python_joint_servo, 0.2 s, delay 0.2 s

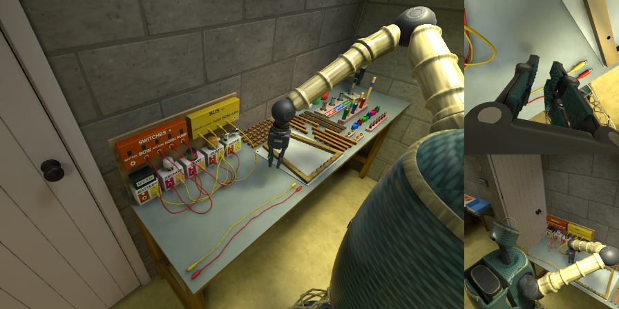R joints 125 37 44 124 -76 -55 123, 596 -135 123, -2 4 -100, -79 -61 -1, 20. Torso joints 622. Camera 100 458 762, 63 -46 -63, -59 -81 1
arm.servo_j([2.175, 0.649, 0.761, 2.158, -1.318, -0.961, 2.146])
arm.gripper.move(0.020)
torso.move(0.622)

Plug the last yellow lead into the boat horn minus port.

arm.servo_j([2.178, 0.640, 0.632, 2.339, -1.545, -0.847, 2.839])
arm.gripper.move(0.019)
torso.move(0.621)
